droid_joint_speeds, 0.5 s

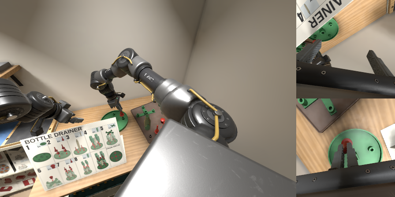R joints 99 24 -134 68 -71 24 93, 572 -378 140, -21 -16 -96, -62 79 1, 8. L joints 118 -8 -123 87 -35 0 106, 607 -118 314, 44 -37 -82, 90 17 40, 110. Torso joints 855. Base. Head -55 41. Camera 100 -69 709, 43 -61 -66, -82 -58 0

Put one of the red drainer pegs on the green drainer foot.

[-0.04, -0.01, 0.00, -0.04, 0.02, -0.01, -0.01, 1.00, 0.00, 0.00, 0.00, 0.00, 0.00, 0.00, 0.00, 0.00, 0.000, 0.000, 0.000, 0.000, 0.00, 0.00]
